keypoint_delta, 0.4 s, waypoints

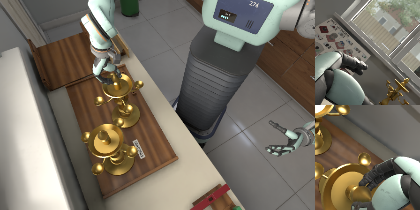R -138 518 395, 46 88 12, -85 48 -22, 24, tips 12 20 104, 20 55 105, 6 57 106. L 395 581 215, -92 -9 37, 37 9 93, 81, tips 13 10 103, 18 -89 104, 3 -89 105. Camera 829, 2 87 49, 100 -2 0

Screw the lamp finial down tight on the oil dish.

R508499548470508390500494436t502506499i499497500m500493498 L501500500499500501499500501
